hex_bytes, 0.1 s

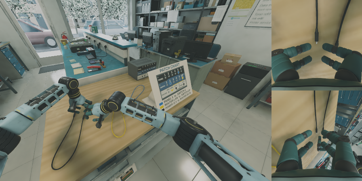R -241 422 329, -73 67 17, -69 -71 -16, 23, tips 19 -20 131, 19 19 131, -19 19 131, -19 -19 131. L -351 484 412, 0 100 -1, -97 0 -24, 23, tips 19 20 109, 19 -19 109, -19 -20 109, -19 20 109. Base. Camera 1357, 0 60 80, 100 0 0

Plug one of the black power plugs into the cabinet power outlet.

800800800800800800CB28008008008008008008008008008008008007F87FD8408047F580FCC0800800800800800800800800800800800800800800800
